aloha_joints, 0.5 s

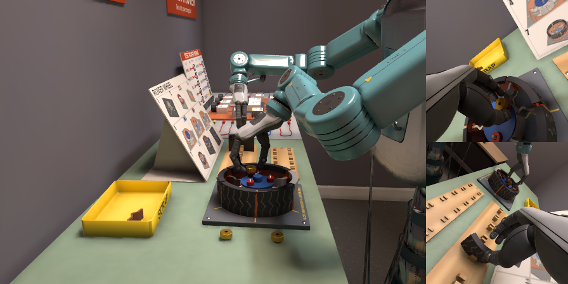R joints 51 46 -34 64 92 -91 -87, 494 -358 93, 0 0 -100, 1 100 0, 24, tips 15 27 125, 24 66 125, 7 66 125. L joints 57 13 -79 104 16 -105 95, 449 23 78, 0 0 -100, -95 -32 0, 28, tips 16 -25 125, 24 -68 126, 6 -68 126. Torso joints 341. Base. Camera 421 888 387, 13 -95 -27, -99 -13 -2
[0.999, 0.223, -1.379, 1.812, 0.284, -1.828, 1.657, 0.29, 0.016, -0.025, 0.125, 0.024, -0.068, 0.126, 0.006, -0.068, 0.126, 0.883, 0.803, -0.585, 1.111, 1.604, -1.596, -1.510, 0.25, 0.015, 0.027, 0.125, 0.024, 0.066, 0.125, 0.007, 0.066, 0.125, 0.341, 0.000, 0.000, 0.000]

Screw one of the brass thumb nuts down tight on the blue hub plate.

[0.998, 0.219, -1.383, 1.809, 0.278, -1.834, 1.659, 0.19, 0.015, -0.031, 0.125, 0.024, -0.062, 0.126, 0.006, -0.062, 0.126, 0.882, 0.803, -0.585, 1.111, 1.604, -1.596, -1.510, 0.25, 0.015, 0.028, 0.125, 0.023, 0.067, 0.125, 0.007, 0.066, 0.125, 0.341, 0.000, 0.000, 0.000]
